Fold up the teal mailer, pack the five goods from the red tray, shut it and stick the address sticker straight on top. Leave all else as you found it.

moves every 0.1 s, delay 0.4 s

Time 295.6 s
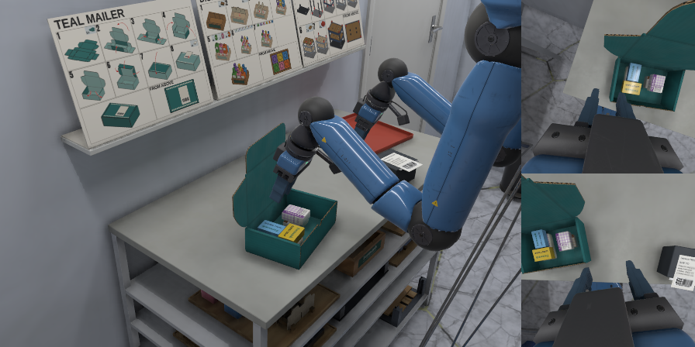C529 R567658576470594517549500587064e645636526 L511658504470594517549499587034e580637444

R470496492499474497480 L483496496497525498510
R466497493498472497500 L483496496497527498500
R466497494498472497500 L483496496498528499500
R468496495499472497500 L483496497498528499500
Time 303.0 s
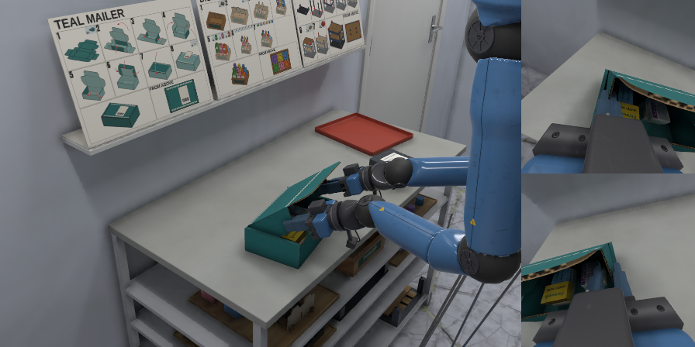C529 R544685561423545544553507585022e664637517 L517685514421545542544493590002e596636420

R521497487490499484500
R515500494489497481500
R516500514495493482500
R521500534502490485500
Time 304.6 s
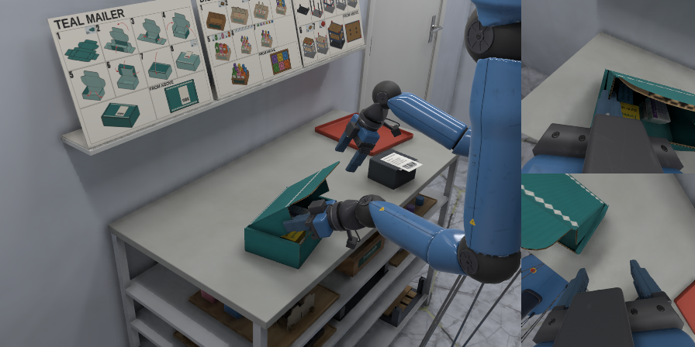C529 R560670575464592515470474592085e648637524 L517685514421545542544494590002e596636420

R487489469496474493500
R482492461497480495500
R479496457499489497500
R477499456499497499500
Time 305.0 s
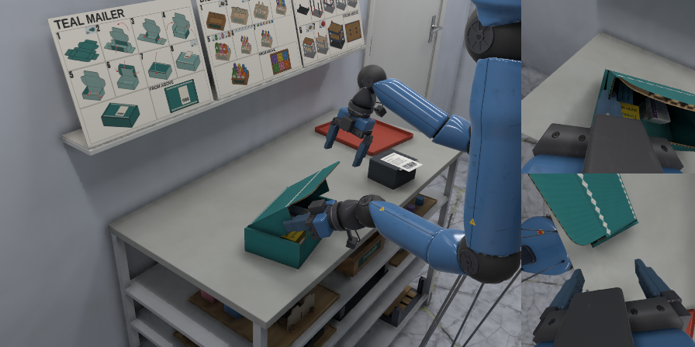C529 R557664568475597497428484567094e637635531 L517685514421545542544494590002e596636420

R477501456
R479502457
R489505466499500499500
R500508478498500498500
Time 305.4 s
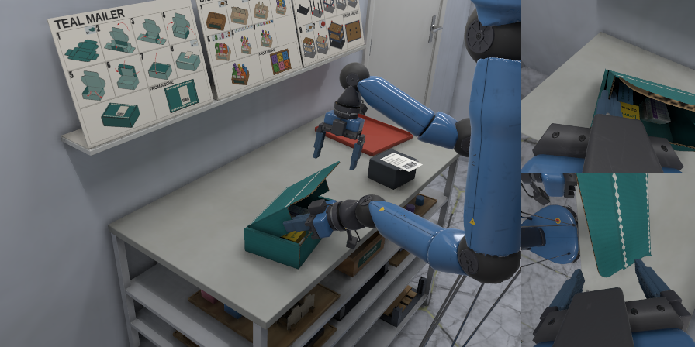C529 R548661550484598489412491548094e628632531 L517685514421545542544494590002e596636420

R503506490
R502502497
R500500500
hold
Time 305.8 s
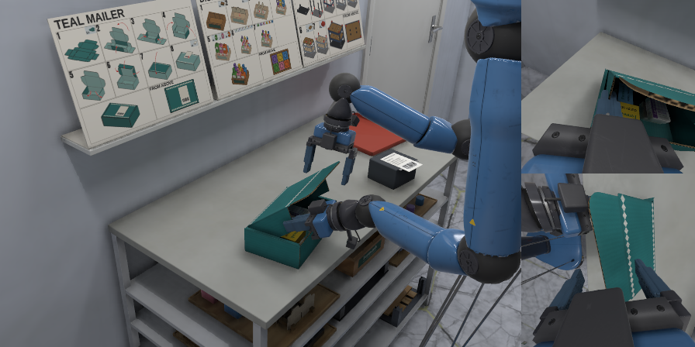C529 R542663533486598488412493548094e624631526 L517685514421545542544494590002e596636420

hold
hold
hold
R499500500
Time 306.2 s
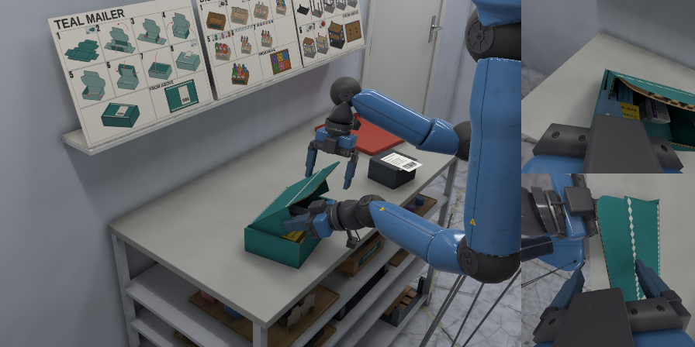C529 R543664532486598487412494548094e625632525 L517685514421545542544494590002e596636420

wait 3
L499500501500500500520
L498500501
R500501500500501499500 L499499500
L502498498500500499500
L513495493498500494500
L522494488495501488500
R501500499 L521497489492501483500
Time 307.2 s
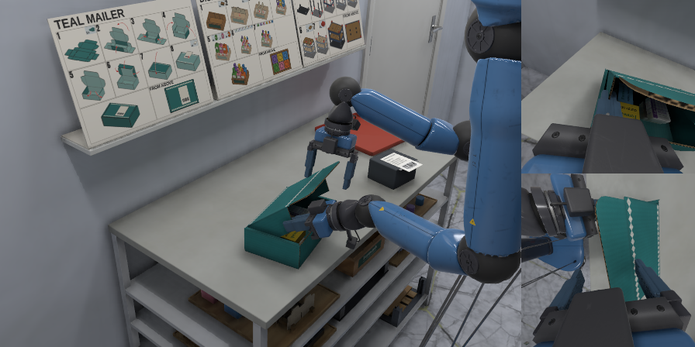C529 R542664532486598487412494548094e625631525 L516685514421545542544494590002e596636421

L513499490490502481500
R501501499 L498500479488506486500
R500502500 L482500466486510493500
R500502500500501499500 L473499464484514497500
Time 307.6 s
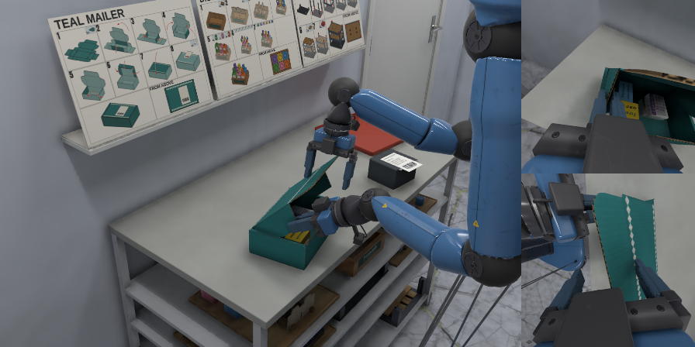C529 R542665532487598487413495549094e625631525 L521684511426554540544493590019e598635416

R500501499 L470497470483517497500
R503503498500500499500 L469495486482521497500
R505506497 L469494502481524496478
R507509497499500498500 L469494510481524496500
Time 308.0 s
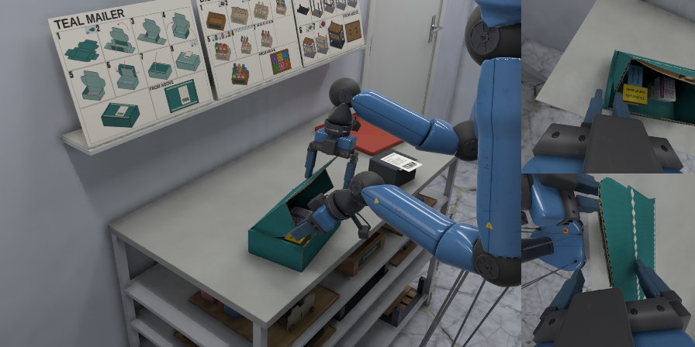C529 R543665532487598487413494549094e625631525 L521684501443575533550500586022e602635417

R508511496498500497500 L469495514482525496500
R509512496 L471497518485526495500
R508513496499500497500 L474499523488527494500
R507514497499500497500 L478502530494529493500
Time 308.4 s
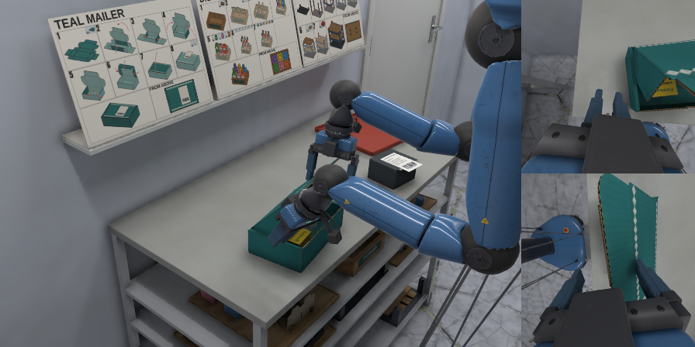C529 R544666531487598488413495549094e626632524 L508682494457586528575517564022e596637429

R507515497498500497500 L480505534498530492500
R507515497498500497500 L482506536500529491500
R506513498499501497500 L483506536501528491500
R505512498499501498500 L487507534502526492500
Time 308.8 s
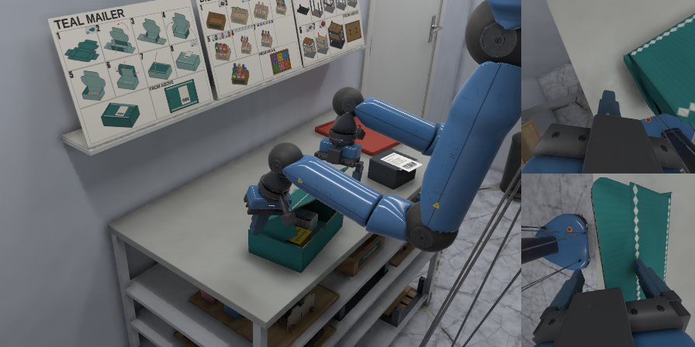C529 R547671529491599486413499549094e629633524 L495681502474594521595521524000e576636445

R504511498499500498500 L491507531503523493500
R504512498498500498500 L498510532504519494500
R504513498498500498500 L510515536505512495500
R504512498499500498500 L521520537506506495500
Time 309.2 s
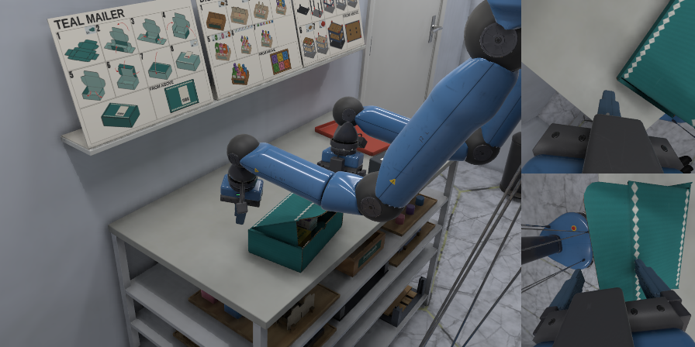C529 R550677527495599484413503549094e631633523 L487684518498596527597508479000e555628458

R504510498499500498500 L528523535506502496500
R503506499 L528521527505499498500
L523516515503499499500
R501501500 L516510505
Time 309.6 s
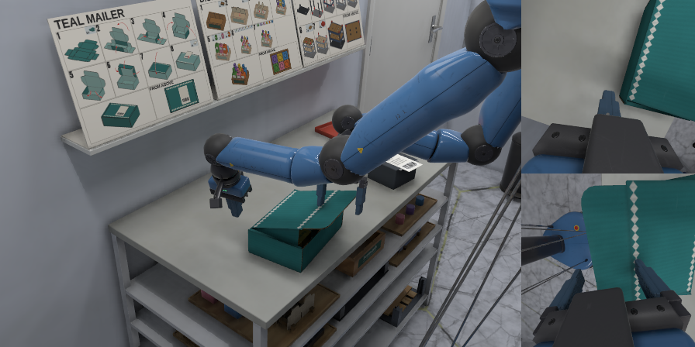C529 R551682526497598482413507549094e631634523 L486689533516594531588501452000e540615470

hold
hold
hold
hold
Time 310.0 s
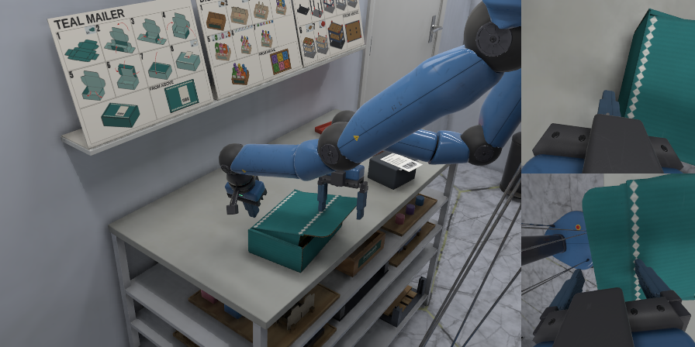C529 R552685526499598481413508549094e632634523 L497697545521591537587500451000e541612476

hold
hold
L500500500
hold
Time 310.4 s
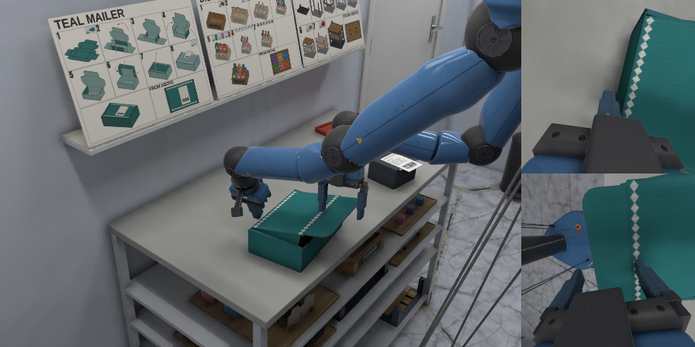C529 R552685526499598481413508549094e632634523 L499698545521591537587500451000e542613475

hold
R494502500500501499500 L505500498500502500500
R489504501500502499500 L510500496500503500500
R487504502499502500500 L510501495500503500500
R487504502499502500500 L507500496500503500500
R489503502500502500500 L504500498
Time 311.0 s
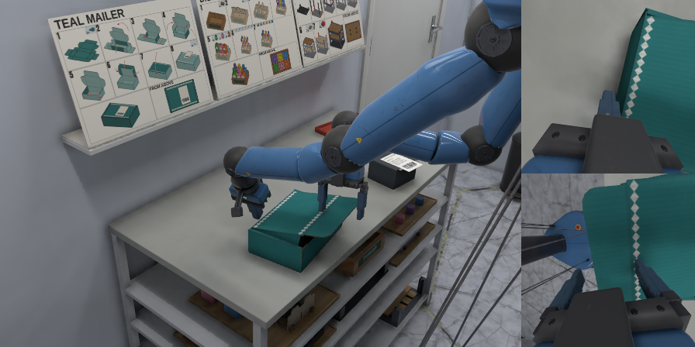C529 R552685526499598481413509549094e632634523 L499698545521591537587500451000e542613475

R492503502500502500500 L502500499
R496502501
R497500501501500502500
R497501501503500506500
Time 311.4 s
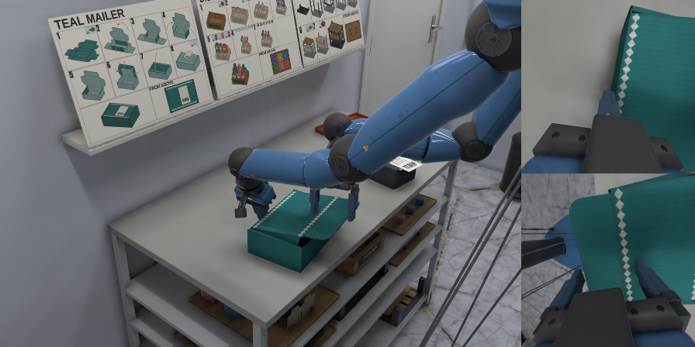C529 R547687527499598480415509552094e626632524 L503698543522591536585500447000e546617473

R497502501505500509500
R498502501507500511500
R497501501508500512500
R497500501508500513500
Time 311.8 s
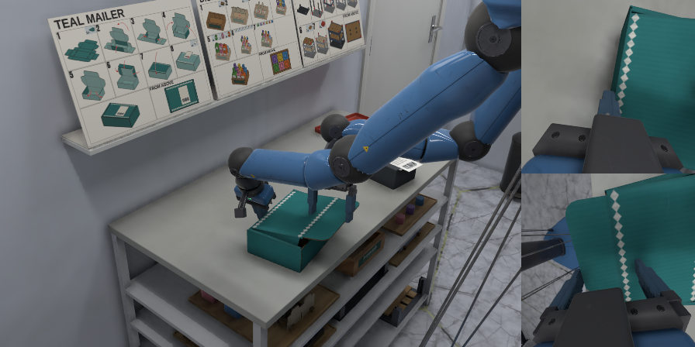C529 R546688527498598481415508553094e625632524 L502698543522591536585501447000e546617473

R495497502508501515500
R493494503508501515500
R491492505508500513500
R487491507507500511500
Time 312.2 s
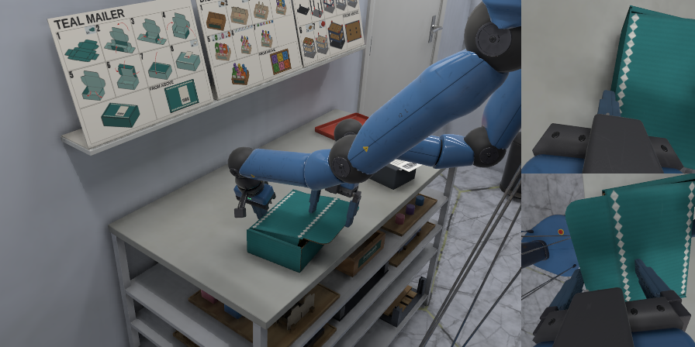C529 R546689527483598491415490552094e634634522 L502698543521591536585501447000e546617473

R482491509505500510500
R476493512
R473496514
R477501513500501502500
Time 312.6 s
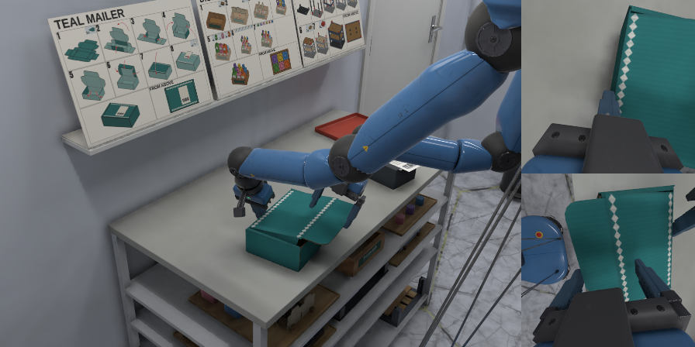C529 R545687528467594501419471550094e643636520 L501698544520591537585502447000e546617473

R480505512499501499500
R482508511497500496500
R484509510496500495500
R487511508496501495500
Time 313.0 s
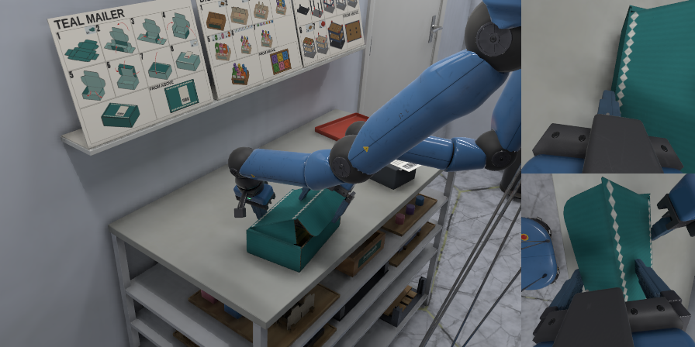C529 R537685532461592504421464549094e640636521 L502698544520591537585502447000e546618473

R489510506496500495500
R494506504497500496500
hold
hold
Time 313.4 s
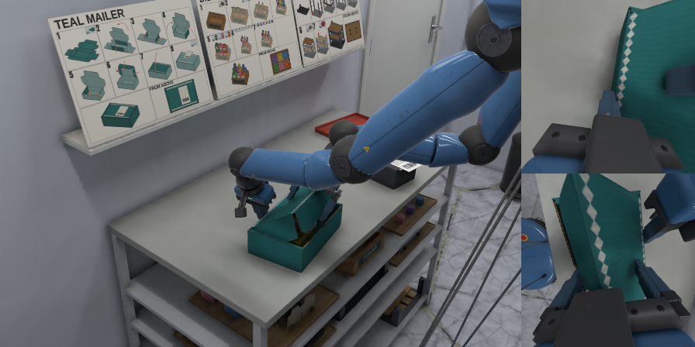C529 R530688537466594501419470550094e630633523 L502698543521591536585501447000e546618473

hold
R508498496501500501490
R515496493502500502500
R513498494500500500500
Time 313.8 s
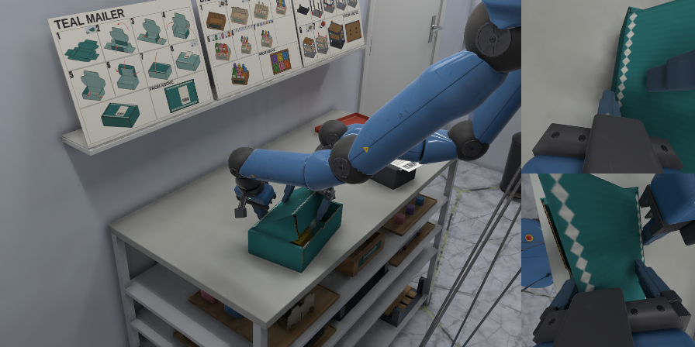C529 R528690538469595499418474551094e624631525 L503698543522591536585501447000e546618473

R507502496497500496500
R504504497496500494500
R505508497495500492508
R505509497495500492500
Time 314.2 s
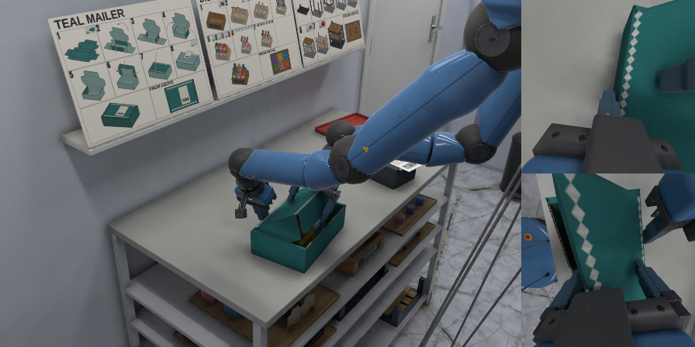C529 R531689536468595500419472551094e629633523 L503699543522591536585500447000e546618473

R506508496495500492500
R505508496495500492500
R505510497494500490500
R503510498493500490500
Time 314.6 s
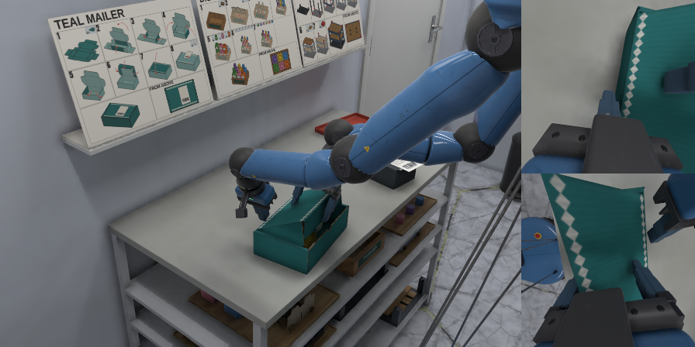C529 R533690535474597496417480552085e627632524 L503698543522591536585500447000e546618473

R503512498493500490500
R504516498492500487500
R504520498490500485500
R505522497491500486500
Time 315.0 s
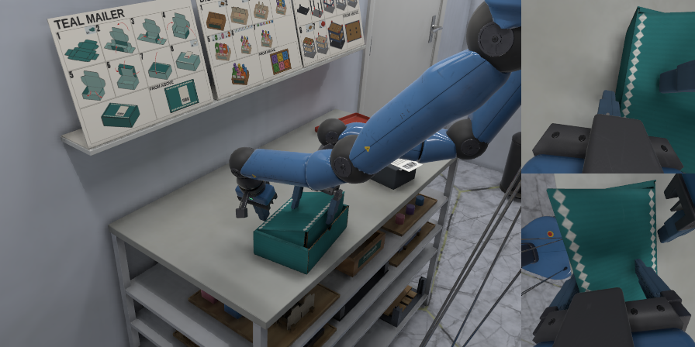C529 R534691535483598491416490553094e623631525 L503698543522591536585500447000e546618473

hold
hold
hold
hold
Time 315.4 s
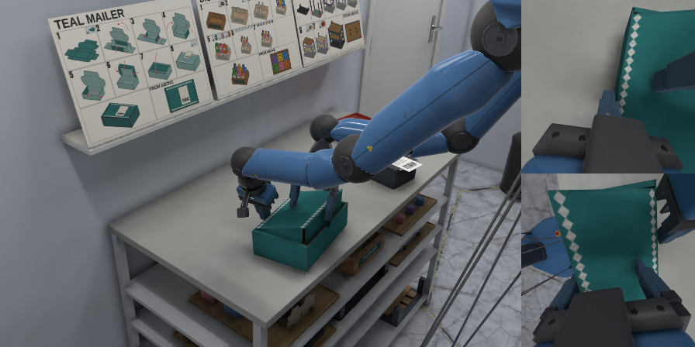C529 R533690535488599487415497553094e617628527 L504698543522591536585501447000e546617473

L493486495499500499500
L492472486
L504472478
L520479471
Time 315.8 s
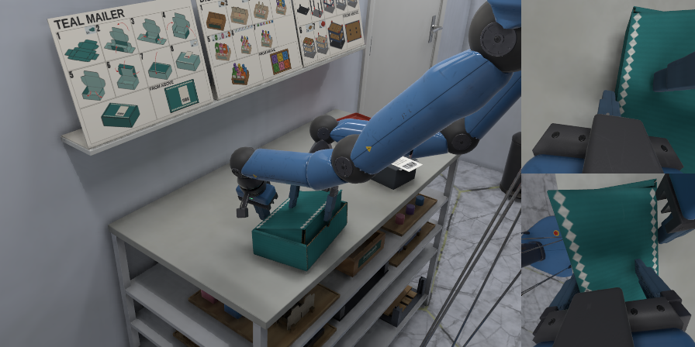C529 R533690535488599489415495553094e618628527 L504698543522591536585501447000e546618473

R509522495 L531486470
R509521495491500488500 L536491472
R507517496493500491500 L535494477
R505511497495500494500 L529497483
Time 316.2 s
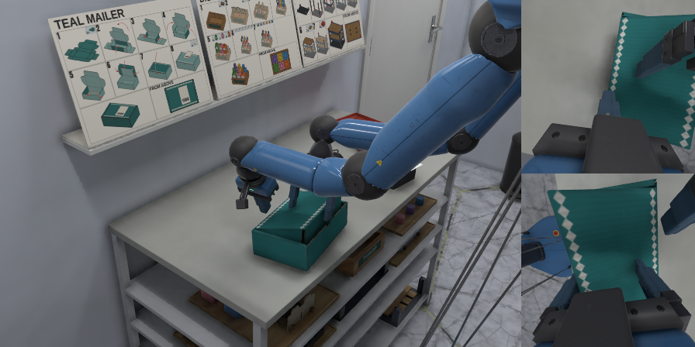C529 R533690535487599489415495553094e618628527 L505687535522591536585500447000e551623466

R501505499497499497500 L516503492
R498499501499499500500 L506509499
R497497502502500504500 L501509501
R499495500504500508500 L500506501
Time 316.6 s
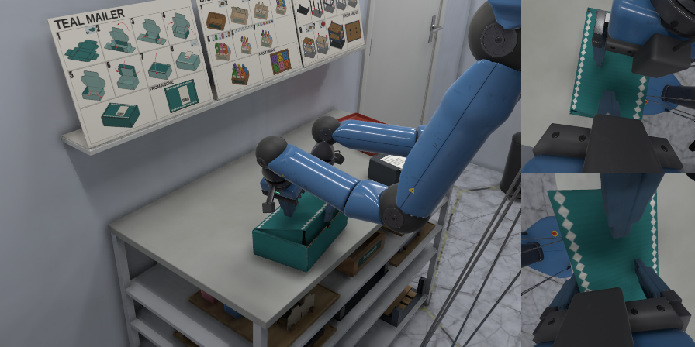C529 R533690535486598490416493553094e619629526 L521682523522591536585500447000e567633453

R507491495503500506500 L501505500
R516488491 L502505499
R516484495499500498500 L502509498
R512481501498500497500 L502512498
